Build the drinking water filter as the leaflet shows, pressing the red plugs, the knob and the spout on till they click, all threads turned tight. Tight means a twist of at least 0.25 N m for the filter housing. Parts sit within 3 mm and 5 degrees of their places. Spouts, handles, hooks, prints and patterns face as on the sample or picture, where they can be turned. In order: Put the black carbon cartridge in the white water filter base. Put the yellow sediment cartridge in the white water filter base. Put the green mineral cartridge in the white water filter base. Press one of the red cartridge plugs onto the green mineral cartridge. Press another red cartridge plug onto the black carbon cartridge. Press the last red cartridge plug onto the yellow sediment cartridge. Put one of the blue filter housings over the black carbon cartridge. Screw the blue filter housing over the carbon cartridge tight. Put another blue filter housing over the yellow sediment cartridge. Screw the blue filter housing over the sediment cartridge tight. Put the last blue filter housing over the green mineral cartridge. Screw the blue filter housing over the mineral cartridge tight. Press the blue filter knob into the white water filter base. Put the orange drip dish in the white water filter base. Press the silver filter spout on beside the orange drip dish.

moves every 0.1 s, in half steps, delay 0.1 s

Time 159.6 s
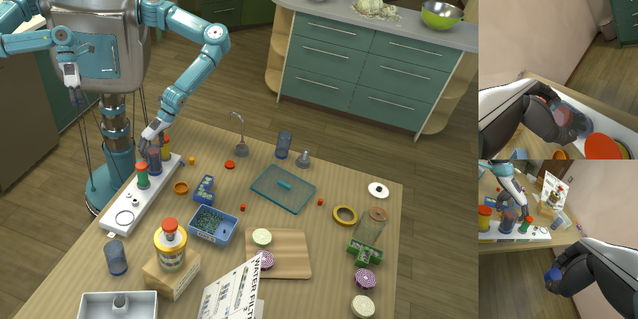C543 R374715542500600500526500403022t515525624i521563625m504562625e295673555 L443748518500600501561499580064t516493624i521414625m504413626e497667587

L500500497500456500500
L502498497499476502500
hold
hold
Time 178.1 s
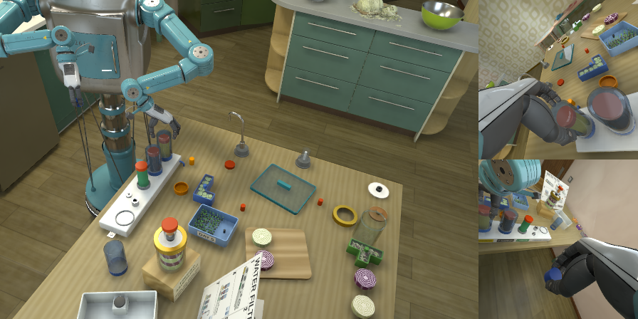C543 R374715542500600500526500403022t515525624i521563625m504562625e295673555 L451745537500600500401500489064t515493624i521414625m504414626e483681573

hold
hold
L500500500500504500500t500494500i500506500m500506500
L500500500500508500500t500489500i500511500m500511500
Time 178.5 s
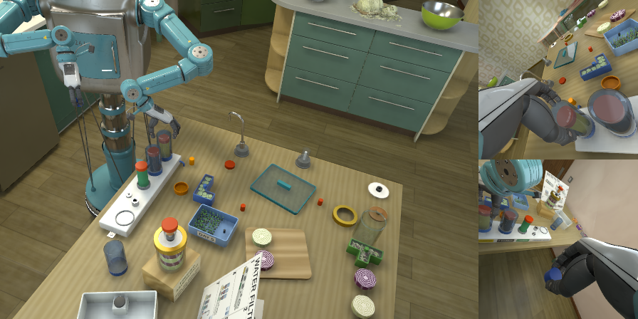C543 R374715542500600500526500403022t515525624i521563625m504562625e295673555 L451745537500600500401500490062t515492625i521415625m504415626e483681573

L500500500500510500500t500496500i500502500m500501500
L498500499500516500500t500490499i500506500m500502499
L498500499500548500500t501480497i500512498m500504498
L500500500500584500500t501475496i500517498m500508498
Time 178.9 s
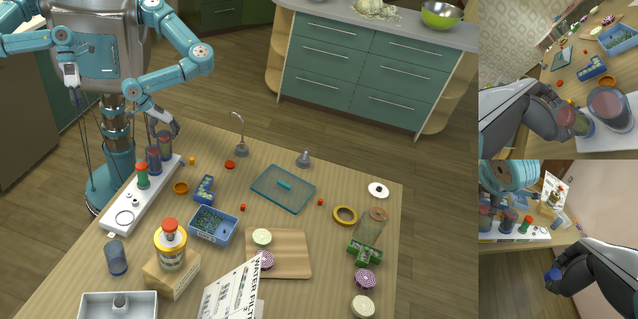C543 R374715542500600500526500403022t515525624i521563625m504562625e295673555 L451746537500600500400500508052t515486624i521419625m504419625e485680575

L500500500500602500500e550470546
L500500500502604501500t502473495i499519497m501511498
L500500500502604501500
L500500500500606500500
